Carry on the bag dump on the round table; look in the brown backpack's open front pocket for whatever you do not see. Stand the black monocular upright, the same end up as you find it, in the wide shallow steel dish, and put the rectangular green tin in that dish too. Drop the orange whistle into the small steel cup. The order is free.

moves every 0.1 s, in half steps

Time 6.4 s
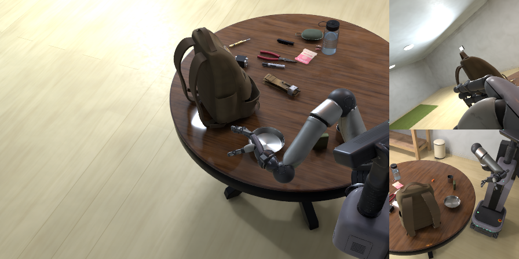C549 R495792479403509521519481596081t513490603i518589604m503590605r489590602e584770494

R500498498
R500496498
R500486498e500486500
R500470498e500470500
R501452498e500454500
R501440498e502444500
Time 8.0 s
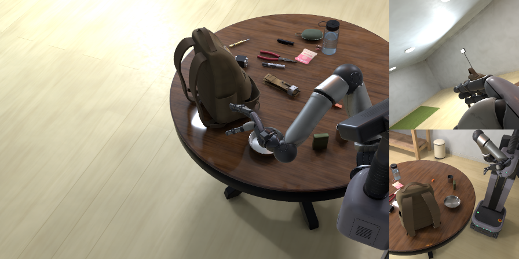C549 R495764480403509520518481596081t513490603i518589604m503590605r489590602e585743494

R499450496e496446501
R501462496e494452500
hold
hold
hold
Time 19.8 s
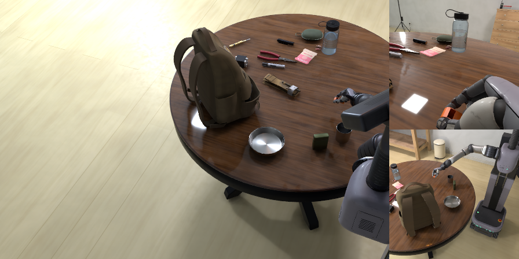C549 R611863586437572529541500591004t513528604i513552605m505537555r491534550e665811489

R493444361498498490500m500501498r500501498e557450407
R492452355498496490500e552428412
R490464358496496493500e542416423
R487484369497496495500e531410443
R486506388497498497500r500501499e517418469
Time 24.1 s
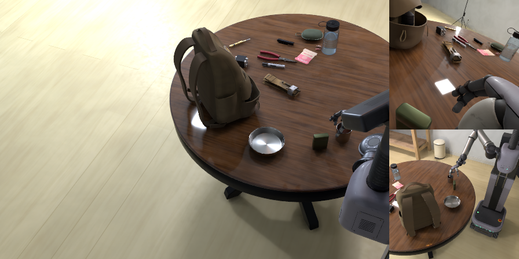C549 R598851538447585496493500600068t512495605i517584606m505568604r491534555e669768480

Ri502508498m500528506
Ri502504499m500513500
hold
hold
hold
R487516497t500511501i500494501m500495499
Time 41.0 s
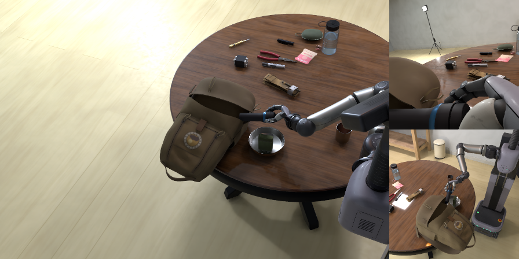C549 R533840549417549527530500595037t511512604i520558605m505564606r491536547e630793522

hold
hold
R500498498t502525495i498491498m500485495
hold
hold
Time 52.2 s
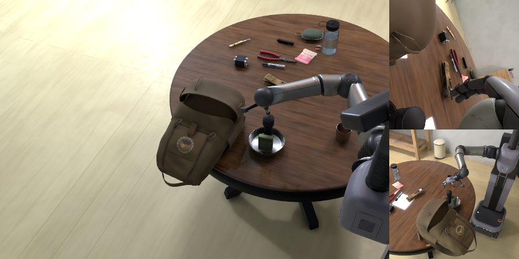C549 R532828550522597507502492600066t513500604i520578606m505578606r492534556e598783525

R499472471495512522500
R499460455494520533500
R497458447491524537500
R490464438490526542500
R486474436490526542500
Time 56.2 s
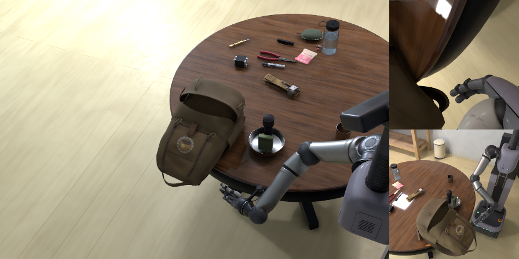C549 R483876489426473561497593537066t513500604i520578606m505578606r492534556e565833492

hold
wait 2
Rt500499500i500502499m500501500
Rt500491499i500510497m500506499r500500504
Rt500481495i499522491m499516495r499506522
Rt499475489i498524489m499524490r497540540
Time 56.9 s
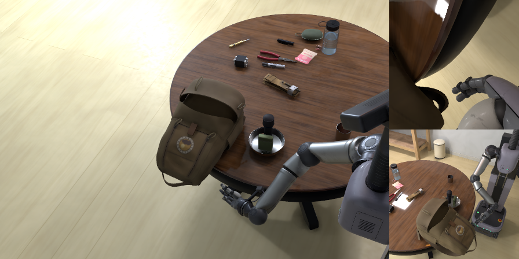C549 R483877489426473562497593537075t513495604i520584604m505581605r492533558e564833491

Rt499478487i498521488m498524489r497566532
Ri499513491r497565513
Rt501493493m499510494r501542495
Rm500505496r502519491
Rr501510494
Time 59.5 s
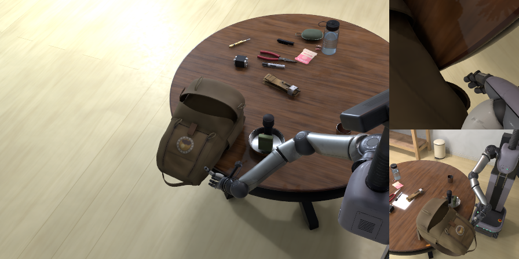C549 R467872506417493556511595528081t513469589i518610590m504611591r489611588e561823497

R489496507494500501500
R487496507
R487496507
R489498507
R489498507
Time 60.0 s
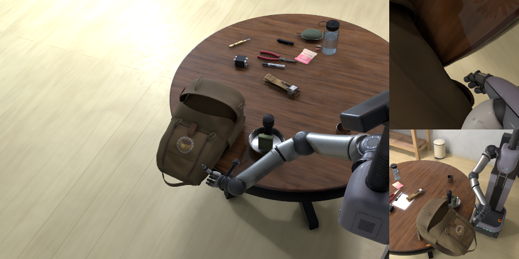C549 R464872507417494556510596526081t513469589i518610590m504611591r489611588e560823496

R489498507
R489496505
R489496505
R489496507
R487496507
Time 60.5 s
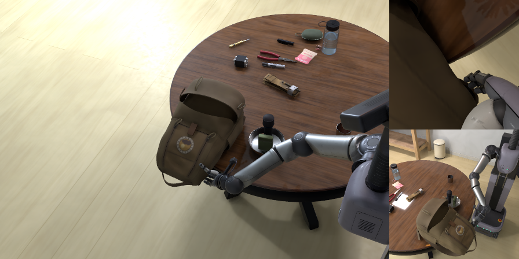C549 R462872509417494556510596526081t513469589i518610590m504611591r489611588e558822495

R487496507
R487498507
R489498505
R493498504
hold
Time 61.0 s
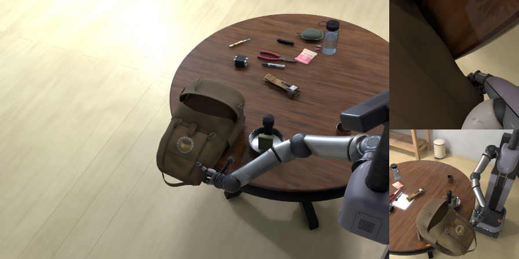C549 R459872511417494556510596526081t513469589i518610590m504611591r489611588e557822493

hold
hold
R496498501t500503503i500496504m500496504r500495504
R493498504t500504504i500495504m500495504
Rt500504504i500495504m500495504r500495504
R496498501i500494504m500494504r500495504
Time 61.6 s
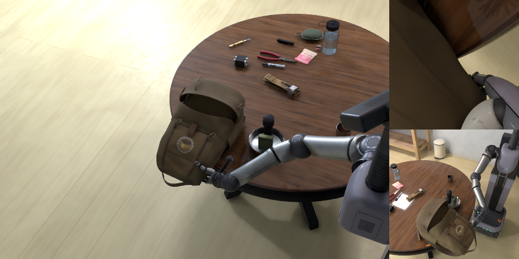C549 R458871511417494556510596526081t513472593i518606593m504607595r490607591e556822492

Rt500502502i500495504m500495504r500495504
Rt500502501i500495503m500495503r500495504
Rt500502501i500495503m500495503r500495504
Rt500503502i500495504m500495504r500494504
Rt500503502i500497502m500496503r500494504
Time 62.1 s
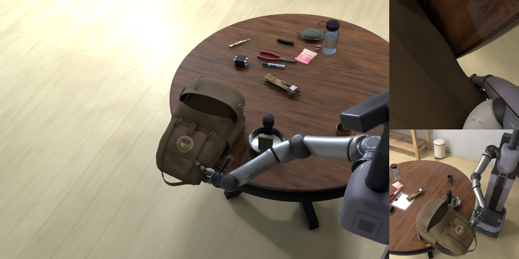C549 R458872512417494556510596526081t513475595i518600598m504600599r490600597e556822492

Rt500504503i500495503m500495503r500493503
Rt500504503i500493504m500494503r500494503
Rt500505503i500495503m500494503r500494502
Rt500505502i500494503m500495502
Rt500504502i500493503m500495502r500496501
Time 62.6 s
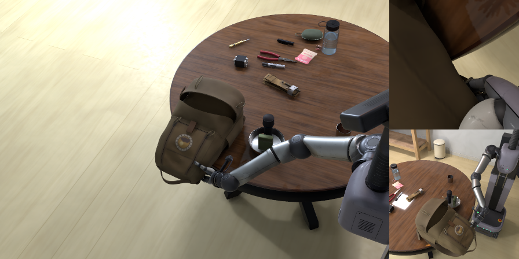C549 R458872512417494556510596526081t513481599i518594602m504592604r490591601e556822492

Rt500504502m500495501r500493501
Rt500504502
Rt500506503m500495500r500495500
Ri500497501m500495500r500495500
Rt500506502m500495500r500495500
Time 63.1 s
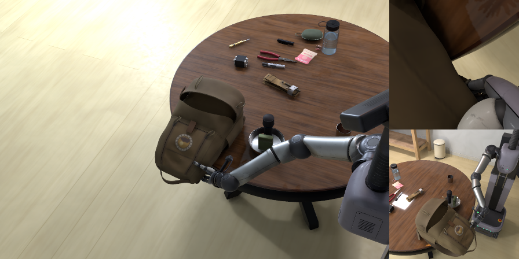C549 R458872512417494556511596526081t513486602i518589604m504585605r490584602e556822492

Rt500506502m500495500r500495500
Rt500501501m500495500r500495500
Ri500497501m500495500r500494500
Ri500492501m500495500r500494500
Rm500495501r500494500
Rm500495500r500494500
Ri500495500m500495500r500494500
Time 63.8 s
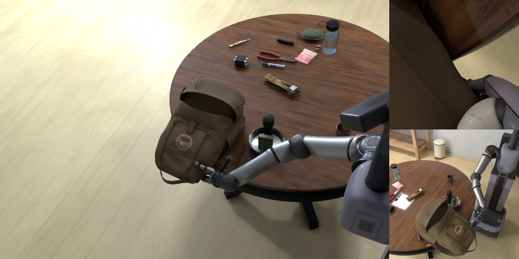C549 R458872512417494556511596526081t513486602i517582605m504580605r490579602e556822492

Ri500495500r500494500
Ri500495500m500495500r500496500
Ri500494500m500495500
Rt500504501i500498500m499500500r500496500
Rt500511503i500495501m500498500
Rt500519505i500491501m500496500
Rt500525505i500484500m500491500r500495500
Rr500493500
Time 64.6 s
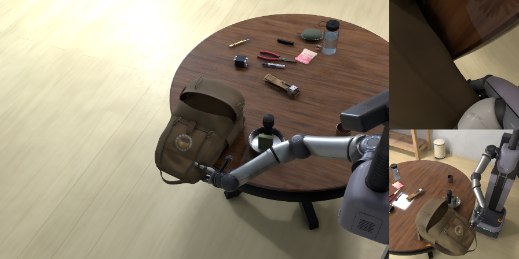C549 R458872512417494556511596526069t513495605i517576606m504576605r490576602e556822492

Rt500516501m500493499
Rt500512500i500490499m500494499r500493500
Ri500490499m500495499
Rt500508499i500490499m500494499r500494500
Ri500490499r500494500
Rt499507499m500495500
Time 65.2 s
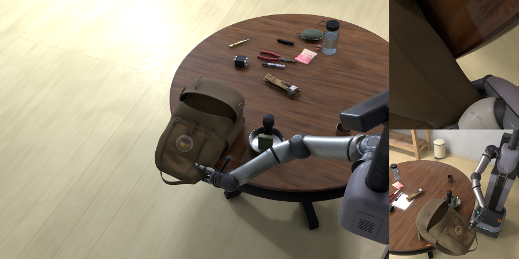C549 R458872512417494556511596526041t514513606i517566605m503566604r490567602e556822492

Rt499505499i500491499m500495500r500494500
Rt499501499i500493499r500494500
Rt499506498i500486499m500488500r500488500
Rt499505498i500487499r500485500
Rt499504499i500490500m500491500
R501494496t499502499r500495499
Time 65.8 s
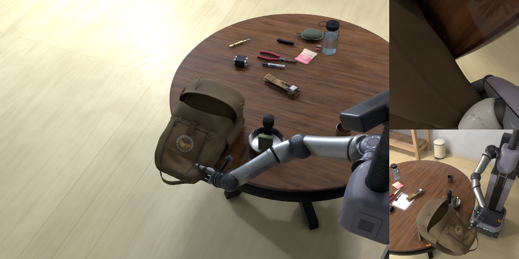C549 R458872512417494556511596526032t513513604i517558605m503557606r489556603e556822492

Rt499502500r500497499
Rr500497499
Rt499503500r500497499
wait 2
R502482500497500505500t500503500r501498499
R502468501491500506500
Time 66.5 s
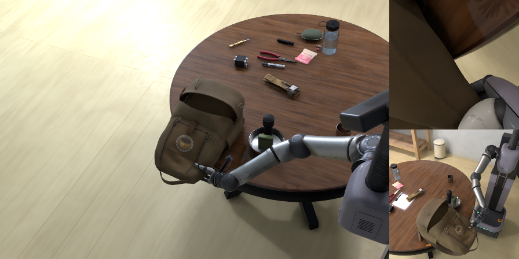C549 R458871511417494556511596525036t513509604i517558606m503557606r489557603e556821492

R503452505486502510500
R504442507483502513500r500498499e522484538
R505432511481502513500t499504500i500496499e527482543
R506424515479500516500r500499499
R509418518475500517500
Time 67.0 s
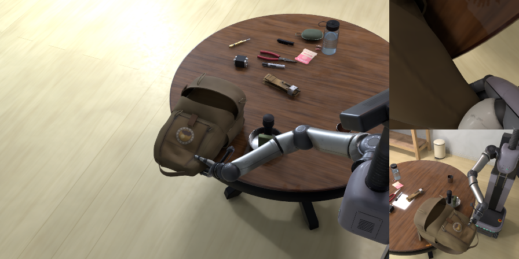C549 R459860514418495558504599513037t513509604i517559606m503557606r489559602e560818500

R510414522473500517500r500499500
R513410526471502518500r500499500
R516408529472502520500
R519408534470502520500
R520410538470502520500
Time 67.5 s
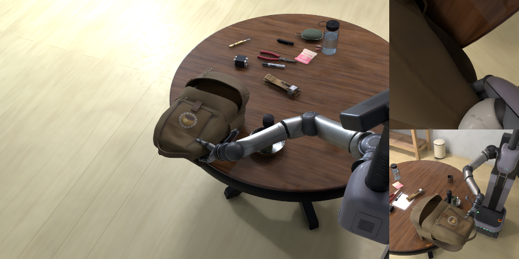C549 R461844519419497559492599493038t513508604i517559606m503558606r489560603e568811510

R523414542470500518500
R523416542471500518500
R525422543473502517500
R525428543475502517500
R525436541477502516500
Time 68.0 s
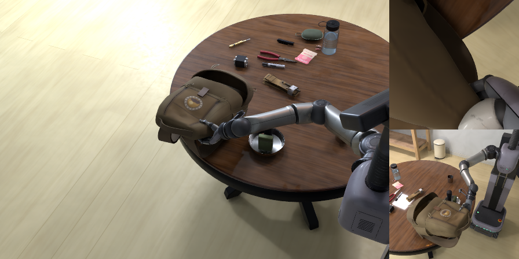C549 R466829528420500560481595475038t513508604i517559606m503558606r489560603e577805517

R522442538479502514500
R521452534481500513500
R518460529484500510500
R513474519e516500506
hold
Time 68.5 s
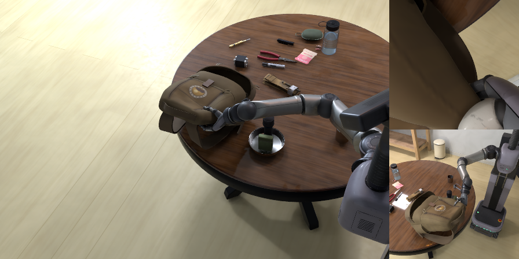C549 R470819536420502560473588461038t513508604i517559606m503558606r489560603e583802521

hold
R501494498
hold
hold
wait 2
R507486504495502503500
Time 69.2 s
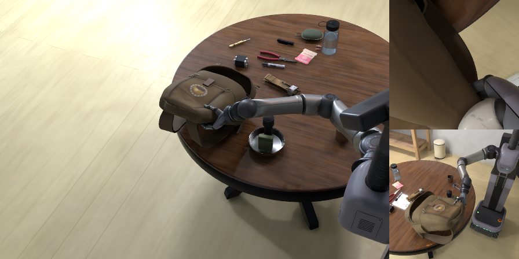C549 R470819537420502560473588460038t513508604i517559606m503558606r489560603e583802521

R513476517489502507500
R521464532484502510500
R525456543481502513500
R528450555475502515500
R532448562473502517500
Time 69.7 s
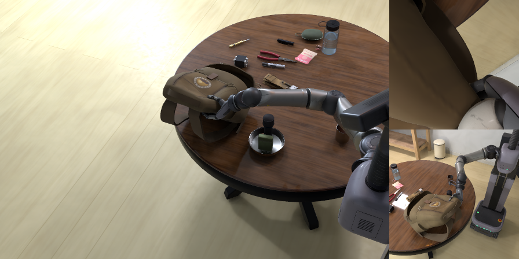C549 R474812545420504560466579450038t513508604i517559606m503558606r489560603e588800522

R535448572470504518500
R539448579470506520500
R540452585468508521500
R543454588468508521500
R543462588468510521500
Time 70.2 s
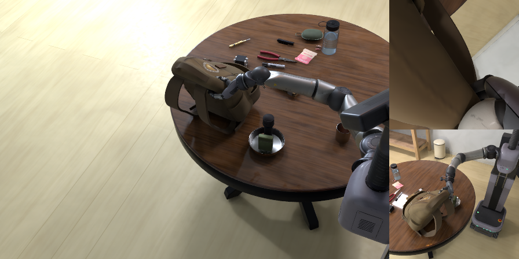C549 R481804560422507562456563437038t514508604i517558606m503558606r489560603e593798524

R545468588469510522500
R544474584469512522500
R543480580471512522500e505490505
R542484574474512519500
R538488567478510518500
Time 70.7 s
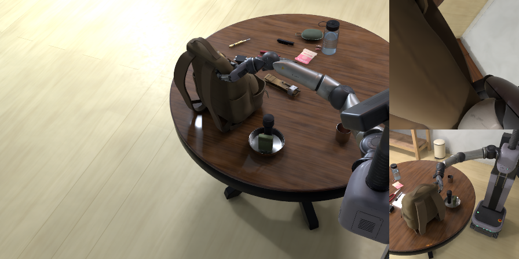C549 R490799579425510566442539428037t514508604i517558606m503557606r489559603e595797525

R535494555481510515500
R528496544485508512500e497494503
R518498529489506507500
R510498516
hold
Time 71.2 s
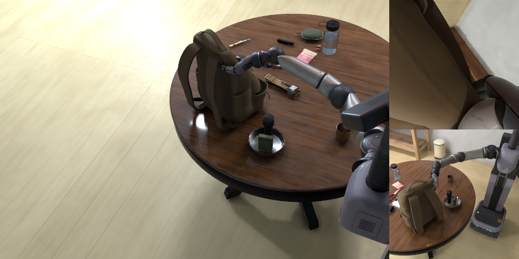C549 R495798586427511568437528428037t513508604i517558606m503557606r490559603e595796525

hold
hold
hold
R496492499500504500500
R491482498500506500500
R485474498500508500500
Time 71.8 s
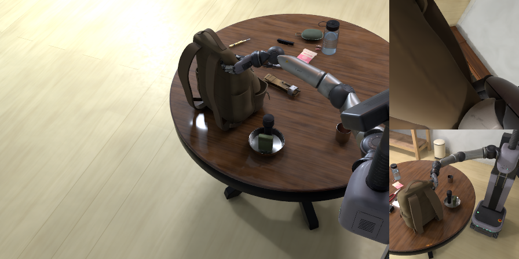C549 R494797586429512569436528429037t513508604i517558606m503557606r490559603e595796525

R481468497500510500500
R474470496500516500500
R468474496500522502500
R463480493500526502500
R463484493500528502500
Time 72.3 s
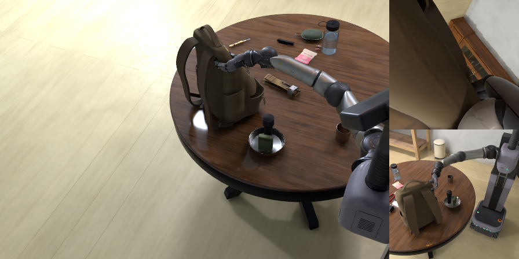C549 R489794587438512577427528437038t514508605i517559606m503557606r490559603e591792524

R461490493502530501500
R461490493502530501500
R463494493502528501500
R465500492500526500500
R478512493500516500500
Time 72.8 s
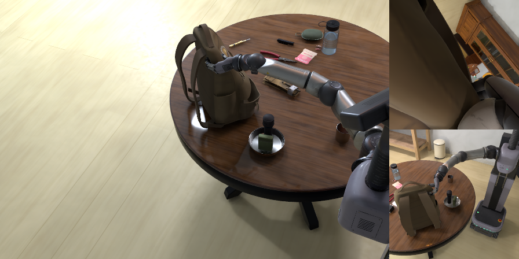C549 R481794587454512588417528453038t515508605i517559606m503557606r490559603e585789522

R488520495500506500500
R499524496500498502500
R506524499500496500500
hold
hold
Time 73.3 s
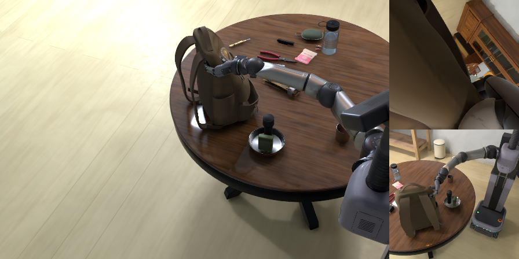C549 R481798586453511588417528452037t513508604i517558606m503557606r489559603e583790522

hold
R502504500500500500500
hold
R502502500
R502502500t500500501i501502500m500502500r500504500
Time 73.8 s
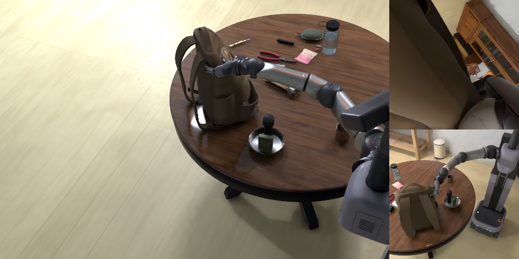C549 R481798586453511588417528452037t512508604i517558606m503557606r489559603e584790522

R502502501t500483499i501523499m500524499r500520500
R504502501t501466490i501542491m500543492r500544490
R506502500t499467486i500545484m500546485r500545486
R506502500t500474482i500534481m500532485r500531486
Rt500485483i500522483m500515491
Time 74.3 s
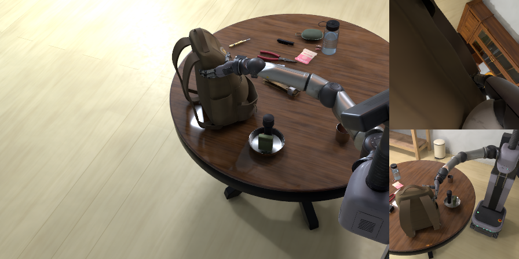C549 R482799587453511588417528452081t511471591i518610590m503608593r489608590e585790522

R504498499t501491486i500506495m500505496r500505496
R506496499i500498502
R506496499t503494492
R506496499
R506496499t505494492
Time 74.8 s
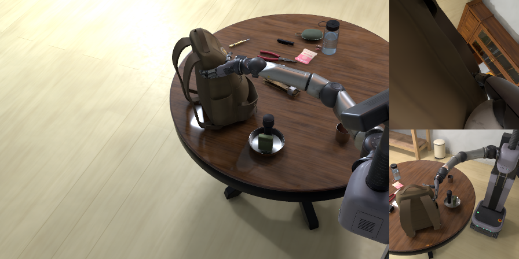C549 R483798587453511588417528452081t510469588i518611589m503610591r489611588e585790523

R506496499t505494493
R506496499t505494493
R506498499t505494493
R506498499
R506498499
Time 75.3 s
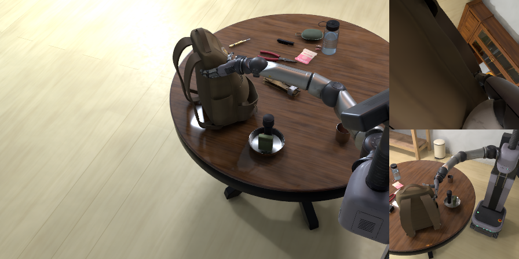C549 R484798588453511588417528452081t514468588i518610590m503610591r489611588e587790523

R506496499
R506496499
R506496500t501495494
R508496500
hold
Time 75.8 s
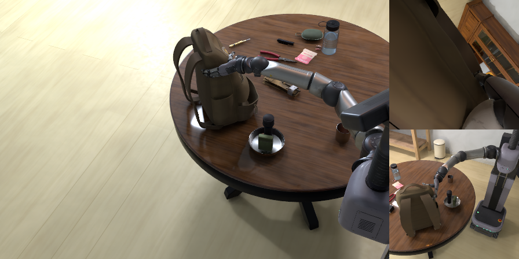C549 R485798588453511588417528452081t514468588i518611590m503610591r489611588e588790523

R508498498t500495494
R506498499
R506498499t499497497
Rt499499500i500499500
R503496497t499500501
hold
